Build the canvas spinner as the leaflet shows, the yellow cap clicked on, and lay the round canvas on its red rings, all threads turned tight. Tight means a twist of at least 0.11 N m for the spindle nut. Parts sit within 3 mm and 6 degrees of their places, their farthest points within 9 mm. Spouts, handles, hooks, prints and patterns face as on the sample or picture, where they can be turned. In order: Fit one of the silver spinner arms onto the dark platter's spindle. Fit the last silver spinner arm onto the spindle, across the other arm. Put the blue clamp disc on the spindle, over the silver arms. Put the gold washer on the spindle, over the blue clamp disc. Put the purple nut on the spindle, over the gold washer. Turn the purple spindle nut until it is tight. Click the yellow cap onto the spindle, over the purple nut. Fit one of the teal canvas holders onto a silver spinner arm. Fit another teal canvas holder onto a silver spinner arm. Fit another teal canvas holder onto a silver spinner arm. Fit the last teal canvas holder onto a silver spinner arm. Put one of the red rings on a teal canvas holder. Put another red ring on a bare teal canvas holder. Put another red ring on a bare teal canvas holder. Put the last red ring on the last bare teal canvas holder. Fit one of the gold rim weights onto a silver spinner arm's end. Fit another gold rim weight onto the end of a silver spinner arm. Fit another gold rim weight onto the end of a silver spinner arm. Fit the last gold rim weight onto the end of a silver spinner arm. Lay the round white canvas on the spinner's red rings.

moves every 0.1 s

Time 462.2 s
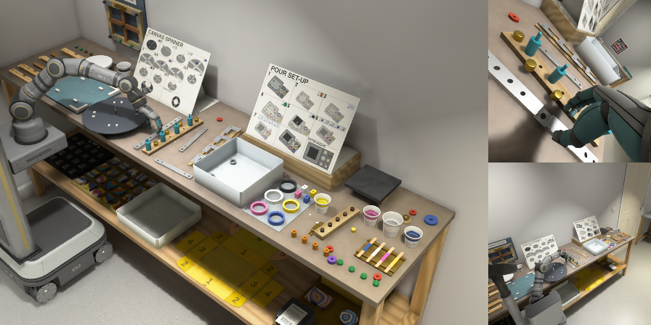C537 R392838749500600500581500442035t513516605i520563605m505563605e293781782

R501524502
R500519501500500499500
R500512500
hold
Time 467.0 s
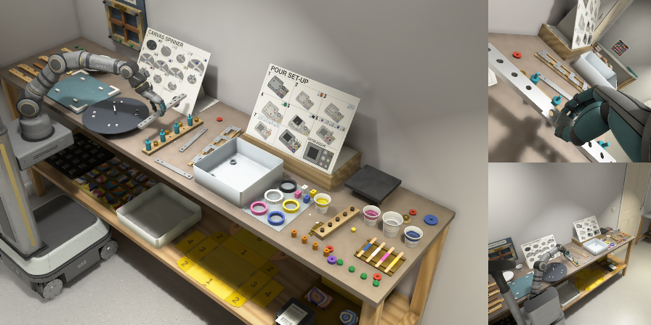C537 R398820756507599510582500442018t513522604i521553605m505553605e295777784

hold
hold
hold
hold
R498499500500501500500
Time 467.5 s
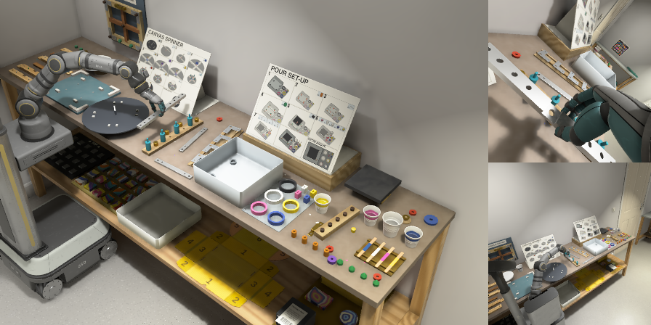C537 R397820755508599511582500442018t513522604i521553605m505553605e295777784

R488499500499505500500
R476498501499509500500
R463498503499514501500
R455497503498518501500
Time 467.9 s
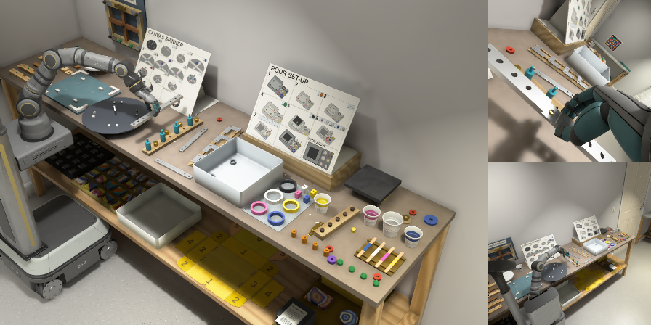C537 R390820755508599509576499434018t513522604i521553605m505553605e289772787

R451498505498520502500
R450498507498520502500
R451498509499520502500
R452498512499521502500
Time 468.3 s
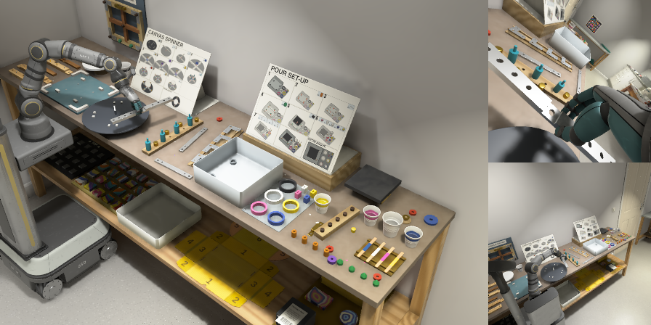C537 R372820757509600505557499418018t513522604i521553605m505553605e274765791

R453498515499521502500
R455498519499521502500
R457498524499521502500
R459498528499521501500
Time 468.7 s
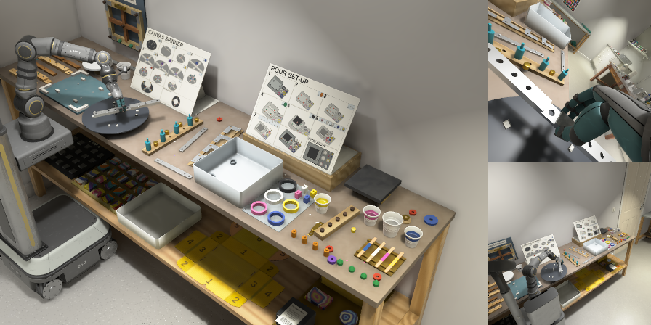C537 R355819763508600502534499406018t513522604i521553605m505553605e262761786

R461498530499520501500
R465499530500518501500
R472502525500515501500t504528489i497485494
R481504518500511500500
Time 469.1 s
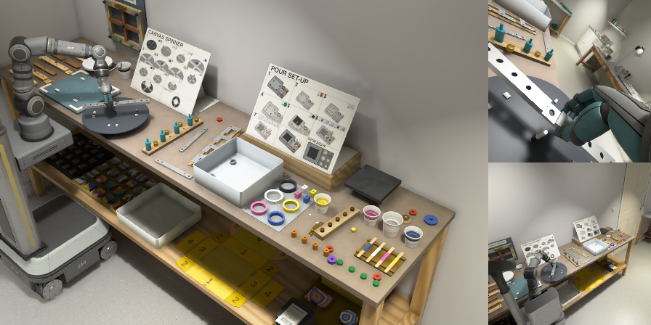C537 R342820773508600500512499401018t513522604i520553605m505553605e257760781

R490504510
hold
hold
hold
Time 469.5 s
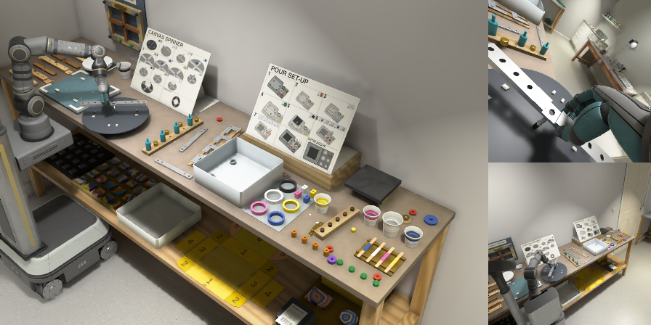C537 R339821776508600499507499400018t513522604i520553605m505552605e257760781

R500500503500498501500
R500501505500496500500
R501502505
R501503503500498500500
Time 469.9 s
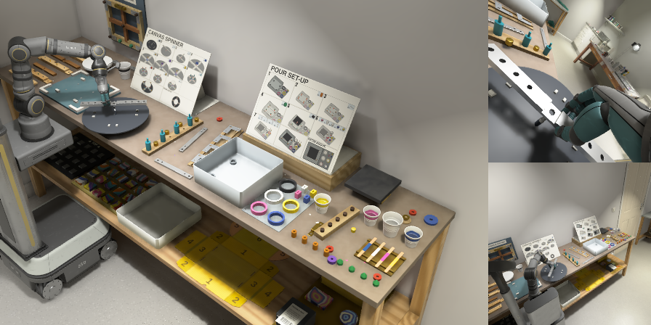C537 R339821777508600499510499401018t513522604i520553605m505552605e257760781

R501503501
R500504500
R500504500
R500505500
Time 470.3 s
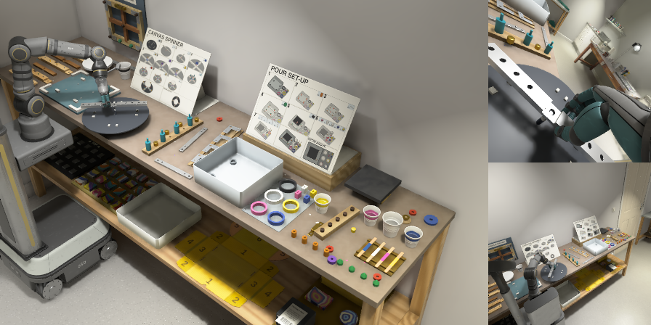C537 R339823777507600499511499401018t513522604i520553605m505552605e257760781

hold
hold
Rt502528489m500487494
hold
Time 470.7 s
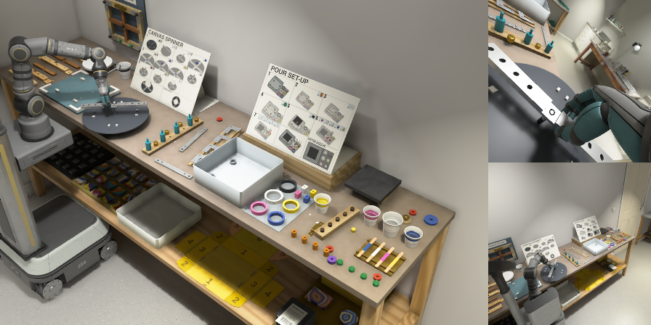C537 R339824777507600499510499401018t513522604i520553605m505552605e257760781

hold
R501508501
R501517501500500499500
R501523500
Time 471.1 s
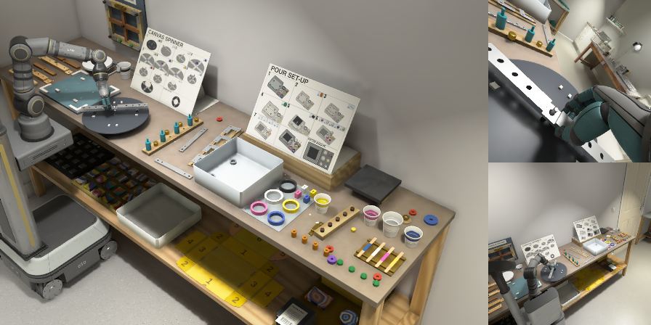C537 R339828777507600499511499401018t513522604i520553605m505553605e258760782

R501521500
R500516500
R501510501
R501506500
